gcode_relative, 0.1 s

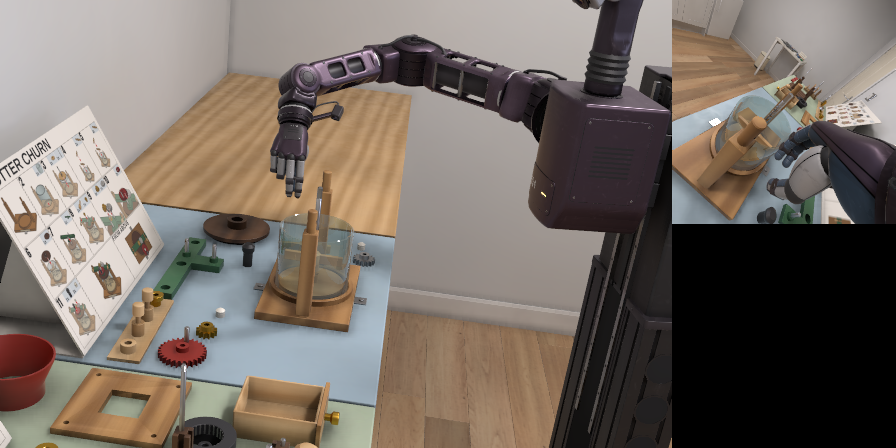R 535 -124 163, 0 6 -100, 11 99 6, 22, tips 12 22 105, 20 57 105, 5 57 105, -8 34 55, -18 33 49. Base. Camera 606 1352 710, -10 -92 -38, -99 6 10

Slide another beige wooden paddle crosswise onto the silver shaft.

G91 G1 X-1.1 Y-14.7 Z-18.2 A-0.2 B0.0 C0.8 S22.1
